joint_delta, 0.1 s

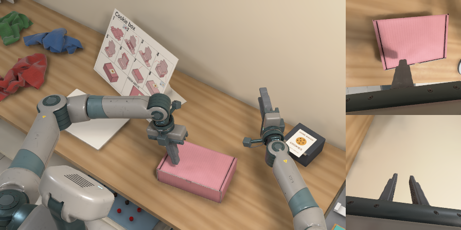R joints 69 40 -75 84 -18 -11 1, 898 -161 285, 86 51 -1, 1 1 100, 35. L joints 79 26 -80 97 83 -85 74, 621 40 126, 2 -20 -98, 8 -98 20, 0. Torso joints 768. Base. Camera -335 -474 1581, 58 32 -75, 46 -89 -2

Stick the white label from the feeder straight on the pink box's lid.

R495492484521591344468500 L500500500500500500500501 B500500500
